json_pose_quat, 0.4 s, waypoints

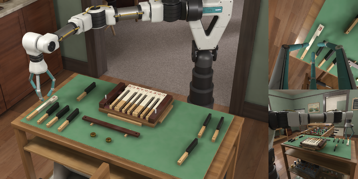R 347 -857 85, -2 -1 -100, 51 86 -2, 37, tips 0 -25 200, 21 12 199, -22 12 199. Base. Camera 1845 -456 1072, -84 2 -54, 4 100 -3
{"arm": {"position": [0.347, -0.857, 0.085], "rotation": [0.007, -0.263, -0.965, 0.009], "gripper": 0.037, "thumb": [0.000, -0.025, 0.200], "index": [0.021, 0.012, 0.199], "middle": [-0.022, 0.012, 0.199]}, "base": [0.000, 0.000, 0.000]}

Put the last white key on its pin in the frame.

{"arm": {"position": [0.347, -0.867, 0.036], "rotation": [0.002, -0.265, -0.964, 0.016], "thumb": [0.000, -0.024, 0.200], "index": [0.020, 0.012, 0.199], "middle": [-0.021, 0.011, 0.199]}}
